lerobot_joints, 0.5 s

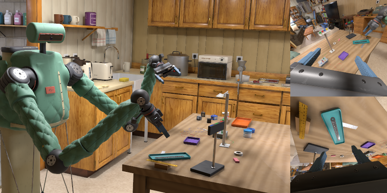R joints 48 15 -19 96 -136 98 169, 923 -119 133, 43 42 -80, -69 72 0, 80. L joints 38 30 10 123 62 -91 149, 749 360 336, 77 -51 -37, -63 -65 -42, 110. Torso joints 558. Camera 1576 -1648 605, -44 88 -18, 89 45 4
{"right_j1.pos": 47.7, "right_j2.pos": 14.9, "right_j3.pos": -19.3, "right_j4.pos": 95.6, "right_j5.pos": -136.1, "right_j6.pos": 98.2, "right_j7.pos": 169.0, "right_grip.pos": 73, "left_j1.pos": 37.7, "left_j2.pos": 29.7, "left_j3.pos": 10.1, "left_j4.pos": 122.7, "left_j5.pos": 61.6, "left_j6.pos": -91.2, "left_j7.pos": 149.4, "left_grip.pos": 100, "t1.pos": 558.0}

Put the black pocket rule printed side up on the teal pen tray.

{"done": true}
